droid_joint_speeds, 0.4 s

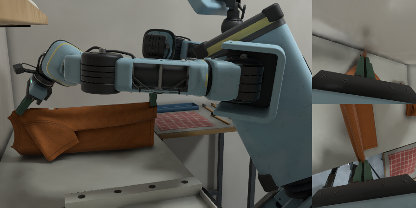R joints 124 9 -83 111 -87 108 -114, 393 -13 982, 13 -20 -97, 56 -80 24, 4. L joints 124 29 -94 71 60 -67 89, 755 238 986, 64 13 -76, 54 -78 32, 4. Torso joints 386. Base. Camera -10 1089 1251, 32 -92 -23, -94 -33 -1

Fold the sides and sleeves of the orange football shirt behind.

[-0.05, -0.24, -0.11, -0.04, -0.07, -0.02, 0.19, 0.97, -0.12, 0.32, 0.04, 0.35, -0.10, 0.16, 0.14, 0.97, 0.000, 0.000, 0.000, 0.000]
